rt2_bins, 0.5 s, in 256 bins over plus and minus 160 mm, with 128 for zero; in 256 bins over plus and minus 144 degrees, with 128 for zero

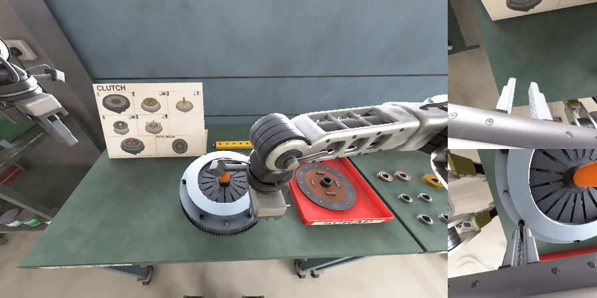R 272 -72 148, 0 0 -100, 100 5 0, 5. L 419 419 233, 0 0 -100, -34 -94 1, 24. Base. Head 0 45. Camera 121 0 494, 71 0 -71, 0 -100 0

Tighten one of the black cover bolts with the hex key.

0 132 132 127 128 128 184 255 128 128 128 128 128 128 200 128 128 128 128 128
